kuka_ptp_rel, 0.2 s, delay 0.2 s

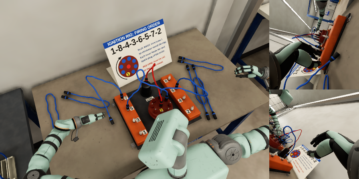R joints -34 82 51 71 -28 109 55, 358 -550 235, 51 71 -48, 24 42 87, 22, tips 12 22 104, 20 57 105, 5 57 105. L joints 95 82 -95 98 -5 59 28, 531 165 88, 29 -65 -70, 29 76 -59, 22, tips 13 -22 105, 20 -57 105, 5 -57 106. Torso joints 138. Base. Camera 4 189 1052, 52 -23 -83, -44 -90 -3

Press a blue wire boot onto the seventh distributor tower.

L: PTP_REL {A1 -0.34, A2 -0.71, A3 0.10, A4 -0.37, A5 0.22, A6 -0.36, A7 -0.21}
L: GRIP(21.8)
